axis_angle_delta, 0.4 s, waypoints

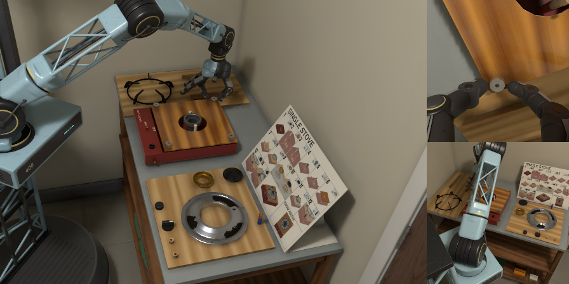R 496 680 106, -1 0 -100, -98 -21 1, 29, tips 0 -28 176, 30 125 157, 0 25 178, -30 122 159. Base. Camera 999 -851 1247, -23 72 -65, 93 37 8

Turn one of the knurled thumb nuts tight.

position: -0.1 0.0 -0.3; rotation: 0.33 -0.94 0.02 0.5; gripper: 1.9; thumb: 0.0 0.3 0.0; index: 0.0 0.0 0.0; middle: 0.0 -0.7 0.0; ring: 0.0 0.2 -0.2
